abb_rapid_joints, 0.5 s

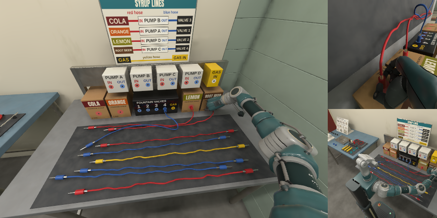R joints 65 45 -58 42 103 -60 -138, 727 -392 38, 73 -15 -66, -12 93 -34, 5, tips 22 32 106, 18 59 107, 7 45 62, -10 43 55, -22 42 50. Torso joints 597. Base. Head -6 41. Camera 133 -12 566, 75 -8 -66, -10 -99 0
MoveAbsJ [65.3,45.2,-57.8,42.3,103.4,-60.2,-137.9], vmax, fine, tool0;
g_MoveTo 5.0;
Set_thumb [21.8,31.7,106.3];
Set_index [18.4,58.7,106.7];
Set_middle [6.6,44.8,62.4];
Set_ring [-10.1,43.4,55.5];
Set_little [-22.0,41.9,50.5];
Set_torso [597.2];
Set_base [0.0,0.0,0.0];
Set_head [-5.9,41.0];

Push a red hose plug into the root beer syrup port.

MoveAbsJ [64.0,47.2,-57.3,45.4,103.5,-59.4,-137.0], vmax, fine, tool0;
g_MoveTo 0.0;
Set_thumb [21.4,55.8,92.4];
Set_index [23.3,36.9,92.9];
Set_middle [6.5,44.8,62.4];
Set_ring [-10.3,43.6,55.3];
Set_little [-21.6,41.9,50.4];
Set_base [0.9,-0.1,0.2];
Set_head [-5.9,41.1];
